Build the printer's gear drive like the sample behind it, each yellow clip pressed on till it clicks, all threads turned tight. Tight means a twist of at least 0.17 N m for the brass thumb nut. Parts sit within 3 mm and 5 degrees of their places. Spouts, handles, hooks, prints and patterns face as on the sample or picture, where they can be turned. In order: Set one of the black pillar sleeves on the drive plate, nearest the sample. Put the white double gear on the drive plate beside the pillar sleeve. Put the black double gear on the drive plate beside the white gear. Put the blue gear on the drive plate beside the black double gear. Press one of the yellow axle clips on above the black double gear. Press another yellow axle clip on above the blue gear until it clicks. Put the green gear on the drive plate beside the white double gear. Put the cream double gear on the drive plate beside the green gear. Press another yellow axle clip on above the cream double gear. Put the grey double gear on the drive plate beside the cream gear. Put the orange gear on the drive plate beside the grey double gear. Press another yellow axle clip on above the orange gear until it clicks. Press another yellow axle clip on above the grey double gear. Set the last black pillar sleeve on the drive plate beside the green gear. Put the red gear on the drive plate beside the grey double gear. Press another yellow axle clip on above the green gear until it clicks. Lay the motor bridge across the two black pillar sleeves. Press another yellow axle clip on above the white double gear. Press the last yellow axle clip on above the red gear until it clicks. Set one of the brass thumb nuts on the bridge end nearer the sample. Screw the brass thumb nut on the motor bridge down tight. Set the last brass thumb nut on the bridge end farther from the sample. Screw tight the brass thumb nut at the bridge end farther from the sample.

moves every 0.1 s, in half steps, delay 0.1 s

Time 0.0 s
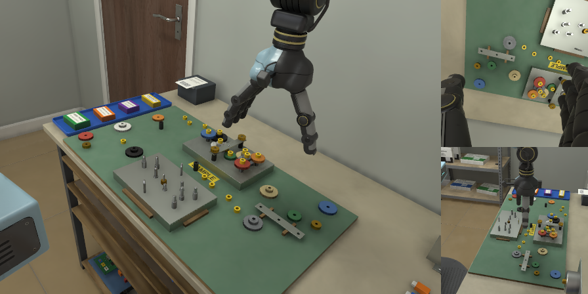C533 R531583402500600500418500558153t500408676i530590678m500590678r470590678e478436336

hold
Ri500503499r500503499
Ri500513494r500513494
Ri500520490r500520490
Ri500527483r500527483
Ri500521485r500521485
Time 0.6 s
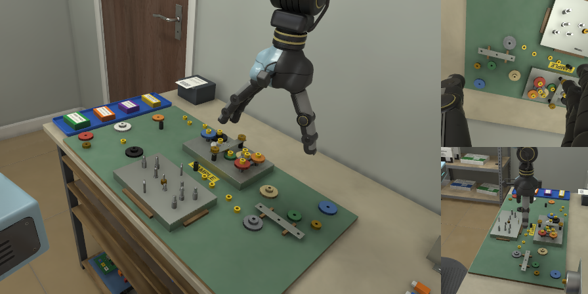C533 R531583402500600500418500558153t500408676i530606671m500590678r470606671e478436336

Ri500514489r500514489
Ri500507494r500507494
hold
hold
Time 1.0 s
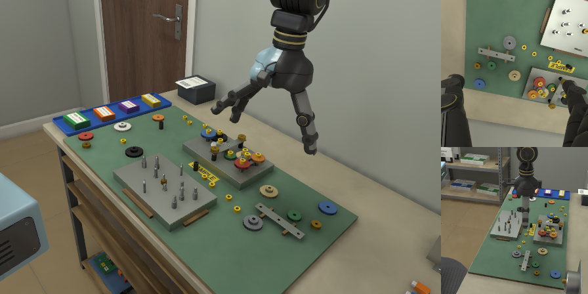C533 R531583402500600500418500558153t500407676i530624657m500590678r470624657e478436336

R500498500t500504500m500497500
R500496500t500507500m500493500
R500492500t500510500m500490500
R500488500t500510499m500490499
R497486502t500509499m500490499
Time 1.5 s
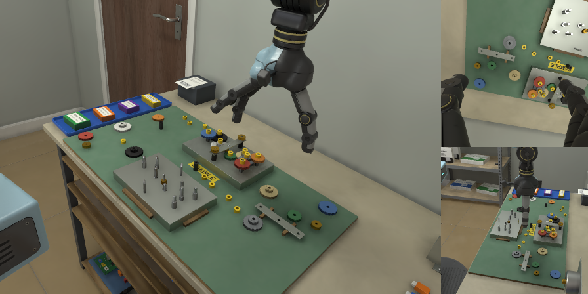C533 R531583402500600500418500558149t500413676i530625657m500584679r470625657e477435336

R493488507t500508500m500490500
R489496512t500507500m500490500
R485504517500502500500t500506500m500489500
R482512519t500507500m500489500
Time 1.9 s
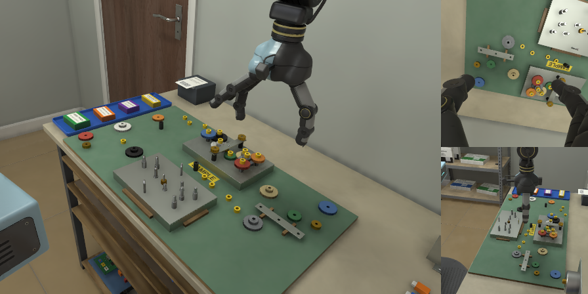C533 R530580403500600500418500558122t500425676i530625657m500570678r470625657e476434336

R480518520498502501500t500507500m500489500
R478524521t500508499m500489500
R478526524t500509500m500489500
R478526524499502503500t500509500m500489497
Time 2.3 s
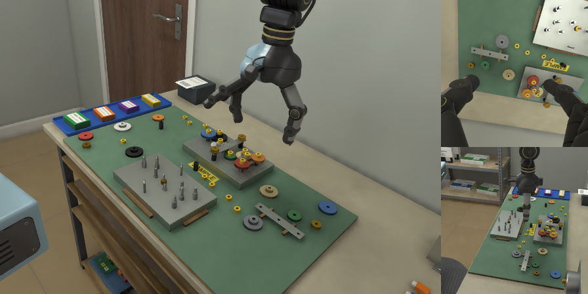C533 R526584407500600499419500559100t500433676i530625657m500556678r470625657e477436339

R476526525t500509500m500489492
R478530524t500509500m500489488
R477530523500502500500t500509500m500490486
R477528523t500509499m500490490
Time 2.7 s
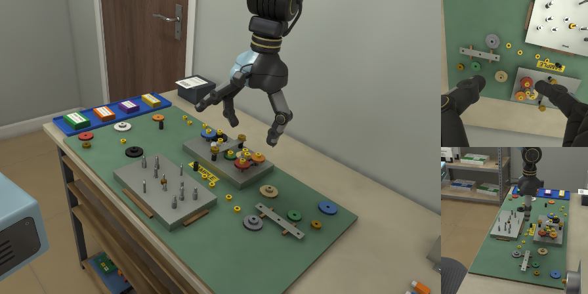C533 R522589412498600498420500560078t500441676i530625657m500542672r470625657e479439345

R477528523498502501500t500510495m500490495
R478530524t500511490m500490498
R478530524t500511485m500490499
R478528524498502501500t500510486m500494499
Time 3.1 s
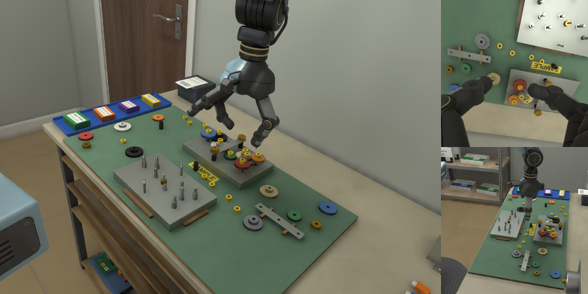C533 R516596417498600497421500561050t500455672i530625657m500528660r470625657e480442350

R477528523t500509491m500495500
R478530524t500508496m500496500
R478530521498502501500t500506499
R479530523t500506501m500498500
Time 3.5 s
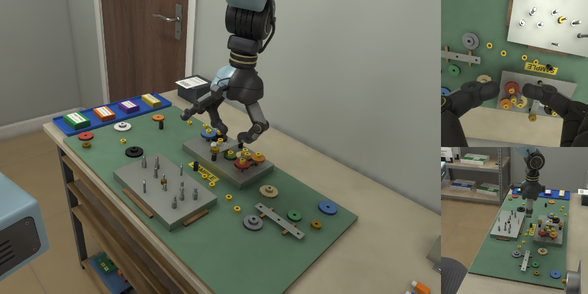C533 R512602422497600496421500561030t500468657i530625657m500521660r470625657e481445357

R479530523t500506501
R477530523500500500500t500505500
R477530523498502501500t500505500
R479530523t500505500
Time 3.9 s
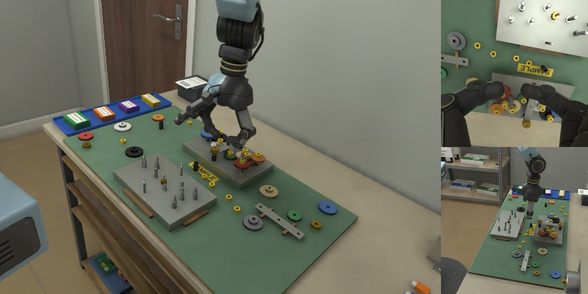C533 R507608427497600495422500562022t500474658i530625657m500519660r470625657e482449363

R479530523498502501500t500500499m500499500
R478530521t500504498i500496503m500491497r500496503
R478530521t500501500i500501500m500500501r500501500
R478530521499502503500t500503500i500500501m500497499r500500501
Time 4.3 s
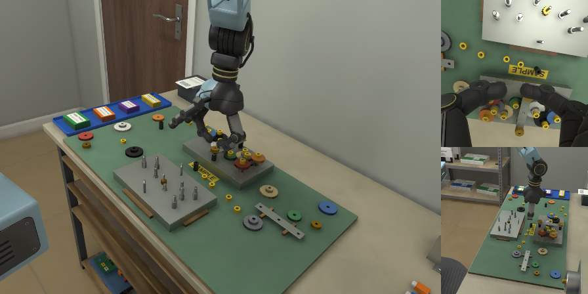C533 R503615432496600494423500563017t500477657i530623658m500517659r470623658e482454370

R479530523t500501501i500502498m500504501r500502498
R478532521
R478530521500500500500i500501499r500501499
R482526519498502501500i500503497r500503497
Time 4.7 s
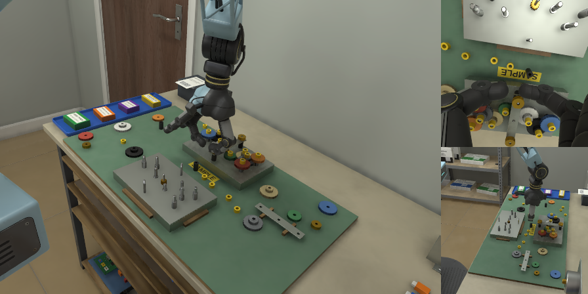C533 R498621436494600494423500564015t500479658i530621660m500517660r470621660e483459376

R485526517i500503497r500503497
R487526516i500505496r500505496
R485524514500500500500i500503497r500503497
R487522513
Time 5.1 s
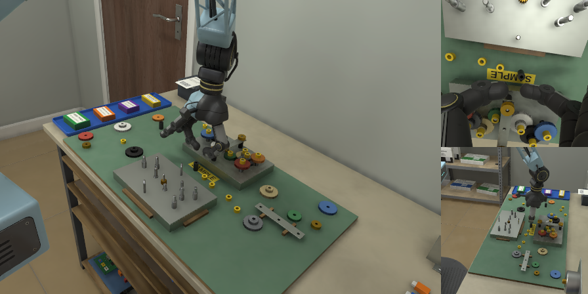C533 R495627440494600493424500565016t500479658i530620661m500518660r470620661e482463381

R492520510i500504496r500504496
R493518507498502501500i500503497r500503497
R493516504
R495514503
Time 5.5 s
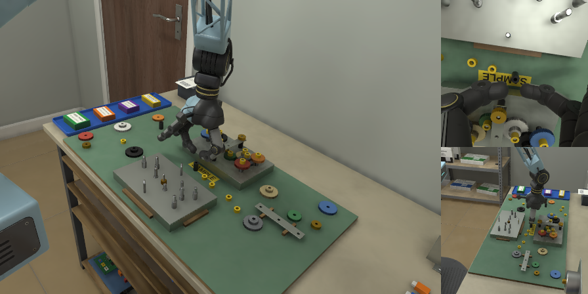C533 R493631442493599492424500565016t500479658i530620661m500518660r470620661e482467385

R498512501i500503497r500503497
R500510500i500503497r500503497
Ri500503497r500503497
R502504499i500503497r500503497
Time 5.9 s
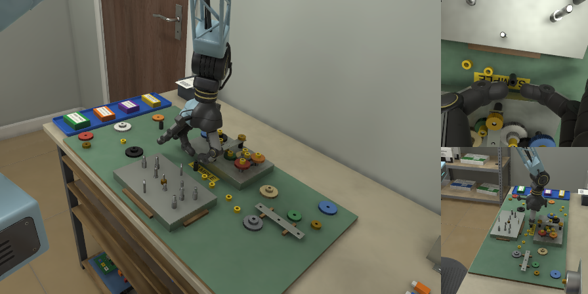C533 R492634443493599492424500565016t500479658i530618663m500518660r470618663e483469386

R502504499
R500504500i500505496r500505496
R500502500
Ri500506495r500506495
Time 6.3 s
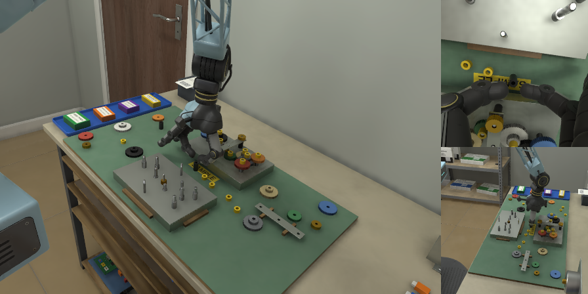C533 R492635443493599492424500565016t500479658i530616664m500518660r470616664e483469387

Ri500505496r500505496
Ri500504496r500504496
R500504500
R501514497
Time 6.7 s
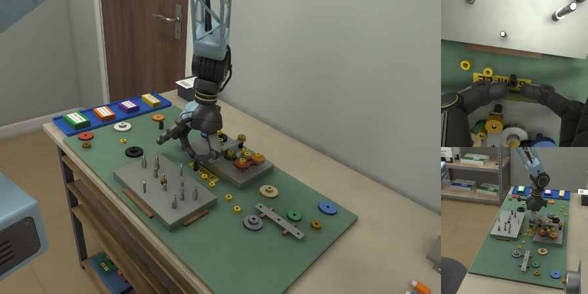C533 R492635443493599492424500565016t500479658i530623659m500518660r470623659e483469387

R501520497
R500518500
R500510500
R500504500
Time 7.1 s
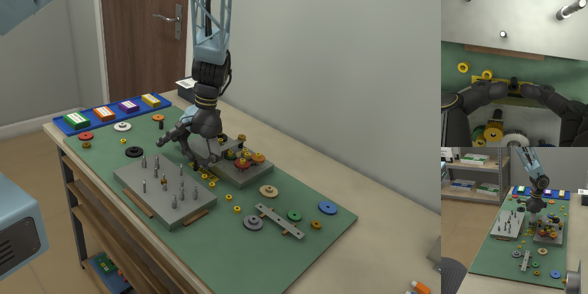C533 R492638442493599492424500565016t500479658i530624657m500518660r470624657e484472388

hold
hold
Rt500502500m500498500
Rt500505500m500495500
Rt500505500
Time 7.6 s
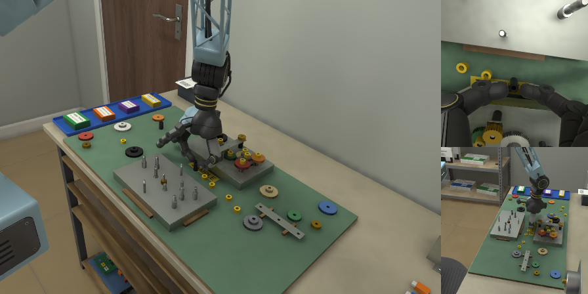C533 R492639442493599492424500565014t500480658i530624657m500517660r470624657e484472388

Rt500504500m500495500
R500498500t500499500m500500501
Rt500501499i500499501m500497498r500499501
R500498500t500502498i500494505m500495497r500494505
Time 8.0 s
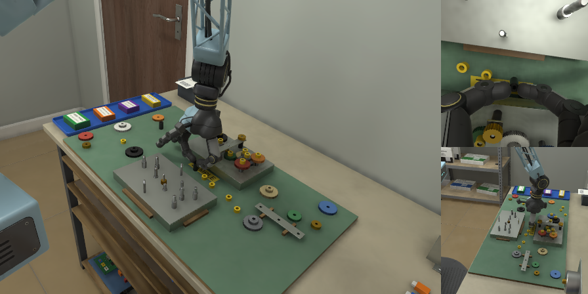C533 R492638443493599492424500565009t500483658i530624657m500514661r470624657e484472388

Rt500503498i500493506m500495497r500493506
Ri500492506r500492506
Rt500503498i500492506m500495498r500492506
Rt500504498i500492506m500494497r500492506
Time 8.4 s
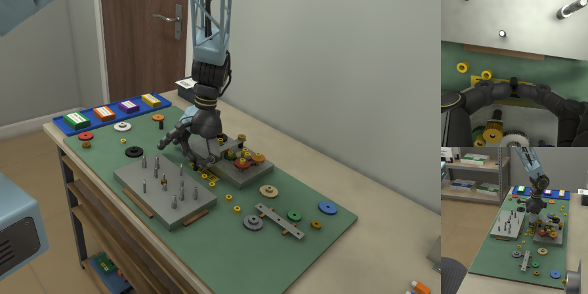C533 R492638443493599492424500565007t500483658i530618663m500513659r470618663e484472388

Ri500492505m500493497r500492505
Rt500505498i500506496r500506496
Ri500506496r500506496
Ri500506496r500506496
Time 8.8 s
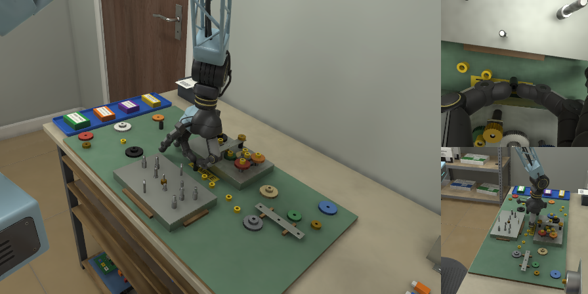C533 R492638443493599492424500565007t500483658i530614666m500513660r470614666e484472388

Ri500506495r500506495
hold
Ri500506495r500506495
Ri500506495r500506495
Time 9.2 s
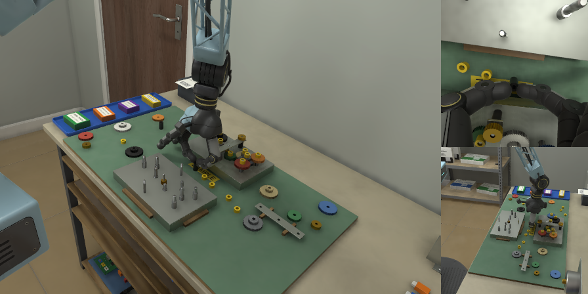C533 R492638443493599492424500565007t500483658i530621660m500513660r470621660e484472388

hold
hold
hold
R499488498
R497474495500502500500
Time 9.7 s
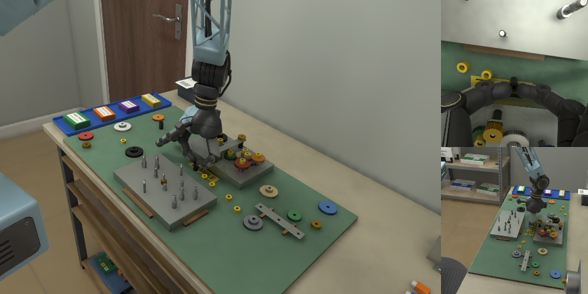C533 R492638442493599492424500565007t500483658i530626656m500513660r470626656e484472388

R491458482500508500500
R484448468498514501500
R474442453498520501500
R468442444500524500500
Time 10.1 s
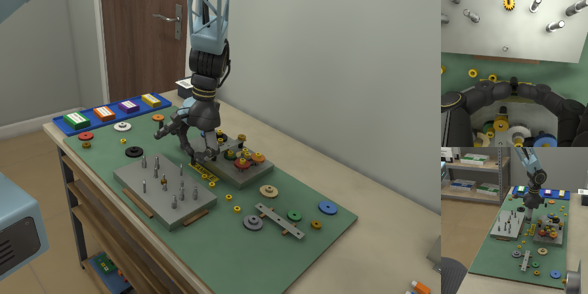C533 R490629438492599492429500571007t500483658i530626656m500513660r470626656e481465384

R470452448500524500500
R476464456499520503500
R483484470499514503500
R490496481498510501500
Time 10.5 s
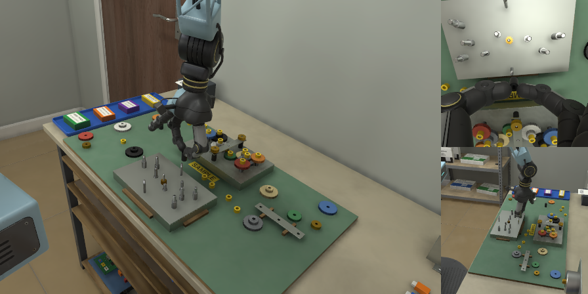C533 R484620428491599494441499581007t500483658i530626656m500513660r470626656e475453375

R495502492
R499504498
R500504500
hold
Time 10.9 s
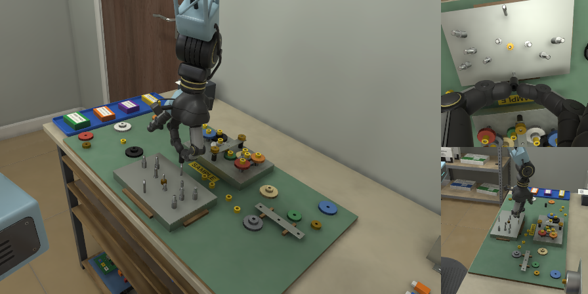C533 R483621426491599494444500583007t500483658i530626656m500513660r470626656e474451375

hold
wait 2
R500502500
R501504502
R501508502
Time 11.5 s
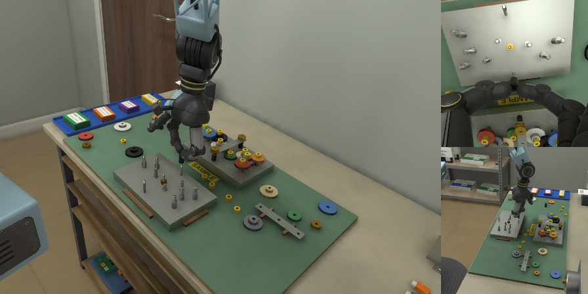C533 R483621426491599494444500583007t500483658i530626656m500513660r470626656e475452375

R500510500
R500512500
R500512500
R500512500
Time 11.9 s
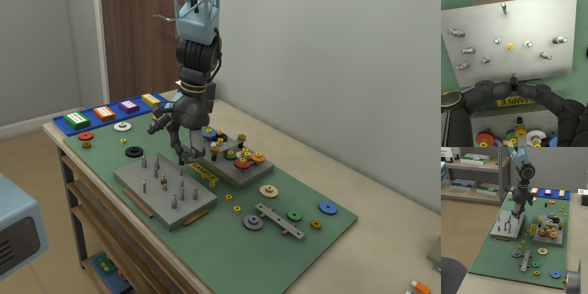C533 R483623427491599494444500583007t500483658i530626656m500513660r470626656e475453376

R500510500
R500510500
R500510500
R500512500
